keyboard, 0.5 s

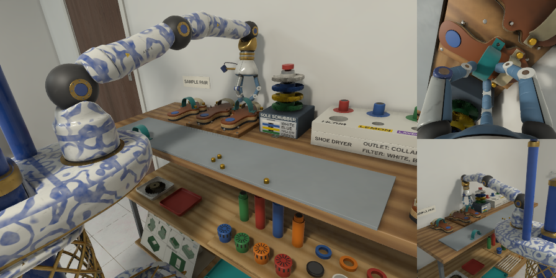R 122 264 993, -11 99 -11, 66 16 74, 35, tips 0 -28 146, 20 13 145, -21 13 145. Base. Camera 370, -4 40 92, 99 10 0

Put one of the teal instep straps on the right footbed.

> f9 x15 index 2 1 1 middle -2 1 1
